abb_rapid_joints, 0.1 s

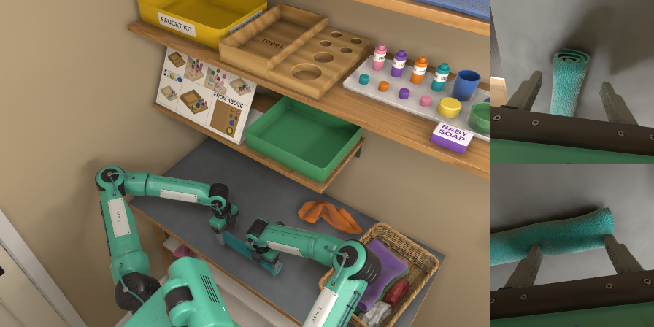R joints 119 2 -116 105 -72 62 -88, 475 80 42, 12 0 -99, 2 -100 1, 85. L joints 115 60 -117 121 -77 72 -33, 488 258 44, 0 -16 -99, 100 1 0, 79. Torso joints 492. Base. Camera -167 -389 1362, 54 45 -71, 61 -79 -4
T_ROB_R: MoveAbsJ [119.5,2.4,-116.2,105.2,-72.4,61.5,-87.9], vmax, fine, tool0;
T_ROB_R: g_MoveTo 84.6;
T_ROB_L: MoveAbsJ [114.9,59.6,-116.7,120.5,-76.6,72.0,-33.3], vmax, fine, tool0;
T_ROB_L: g_MoveTo 78.9;
Set_torso [491.7];
Set_base [0.0,0.0,0.0];

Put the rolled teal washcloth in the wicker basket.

T_ROB_R: g_MoveTo 84.7;
T_ROB_L: MoveAbsJ [114.1,59.8,-117.0,121.2,-77.8,71.1,-31.8], vmax, fine, tool0;
T_ROB_L: g_MoveTo 68.9;
Set_base [0.0,-0.1,0.0];
